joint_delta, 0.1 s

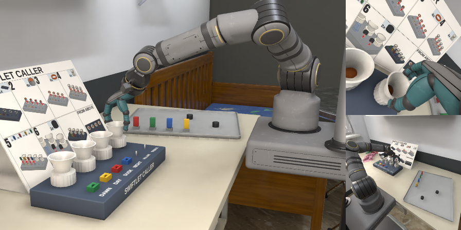R joints -77 54 -66 95 38 34 26, 537 205 104, -2 1 -100, 95 -31 -3, 46, tips 13 8 105, 19 68 105, 5 66 105. Torso joints 532. Base. Camera 68 1139 395, 30 -92 -24, -95 -31 1

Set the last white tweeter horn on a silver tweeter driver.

R510666396327480773872485t500509500i499493499m500497499 B500500500
